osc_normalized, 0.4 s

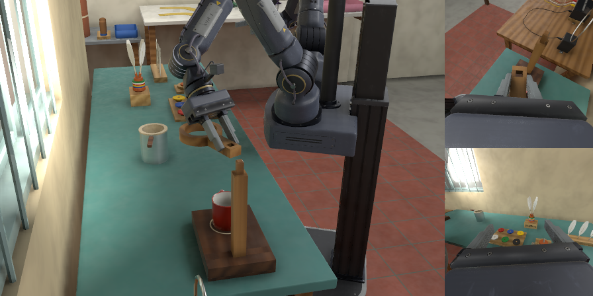R 343 -392 278, 72 69 -7, 69 -72 6, 110. L 167 650 241, -57 44 -69, 62 79 0, 32. Base. Camera -75 1636 714, 22 -87 -43, -97 -25 0

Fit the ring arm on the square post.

[0.000, 0.000, 0.000, 0.000, 0.000, 0.000, -1.00, -0.072, 0.170, 0.200, 0.003, -0.005, -0.394, 1.00, 0.000, 0.000, 0.000]
